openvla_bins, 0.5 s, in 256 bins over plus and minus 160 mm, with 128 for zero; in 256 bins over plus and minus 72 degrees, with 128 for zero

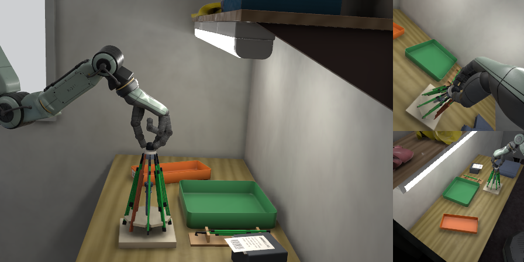R -134 33 1320, -6 97 22, 97 0 24, 17, tips 19 38 148, 31 74 150, 8 73 149, -14 50 71. Base. Camera 634, 6 -97 -23

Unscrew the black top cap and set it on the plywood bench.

129 126 126 133 48 109 4 128 128 128 128 128 128 128 128 128 128 128 127 128 128 128
